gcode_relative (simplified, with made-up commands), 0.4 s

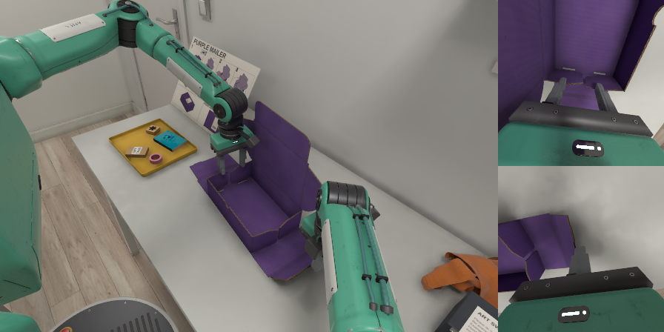R 604 -232 74, -1 3 -100, 8 -100 -3, 0. L 577 146 81, 1 0 -100, -100 -5 -1, 58. Base. Camera 294 -460 660, 37 66 -65, 88 -47 2

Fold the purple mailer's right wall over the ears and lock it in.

T1 G91 G1 X1.6 Y-20.9 Z2.0 A7.1 B0.1 C0.4 S0.0
T2 G91 G1 X0.0 Y0.6 Z-0.1 A0.0 B0.0 C0.0 S59.0
